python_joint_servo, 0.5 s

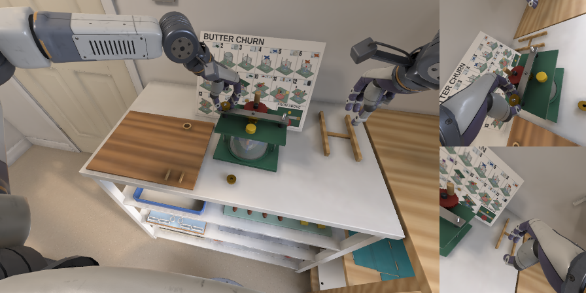R joints 132 53 -122 119 78 -67 72, 531 -222 232, 0 0 -100, 100 -8 0, 36, tips 15 22 124, 23 72 126, 6 72 125, -10 41 66, -21 39 59. L joints 110 42 -109 104 95 -46 14, 565 93 179, 0 0 -100, -67 74 0, 21, tips 16 -29 124, 23 -65 125, 6 -65 125, -10 -41 57, -22 -41 51. Torso joints 646. Base. Head 12 51. Camera 125 16 532, 62 13 -77, 21 -98 0
right.servo_j([2.312, 0.925, -2.136, 2.076, 1.357, -1.162, 1.253])
right.gripper.move(0.036)
right.move_thumb(0.015, 0.022, 0.124)
right.move_index(0.023, 0.072, 0.126)
right.move_middle(0.006, 0.072, 0.125)
right.move_ring(-0.010, 0.041, 0.066)
right.move_little(-0.021, 0.039, 0.059)
left.servo_j([1.927, 0.735, -1.894, 1.807, 1.655, -0.806, 0.247])
left.gripper.move(0.021)
left.move_thumb(0.016, -0.029, 0.124)
left.move_index(0.023, -0.065, 0.125)
left.move_middle(0.006, -0.065, 0.125)
left.move_ring(-0.010, -0.041, 0.057)
left.move_little(-0.022, -0.041, 0.051)
torso.move(0.646)
base.move(0.000, 0.000, 0.000)
head.move(0.208, 0.882)

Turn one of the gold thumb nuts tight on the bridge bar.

right.servo_j([2.312, 0.925, -2.136, 2.075, 1.357, -1.161, 1.252])
right.move_index(0.023, 0.072, 0.125)
left.servo_j([1.652, 0.602, -1.560, 1.378, 2.173, -1.298, -1.053])
left.gripper.move(0.007)
left.move_thumb(0.016, -0.045, 0.119)
left.move_index(0.022, -0.056, 0.122)
left.move_middle(0.006, -0.057, 0.122)
left.move_ring(-0.010, -0.042, 0.056)
left.move_little(-0.021, -0.041, 0.052)
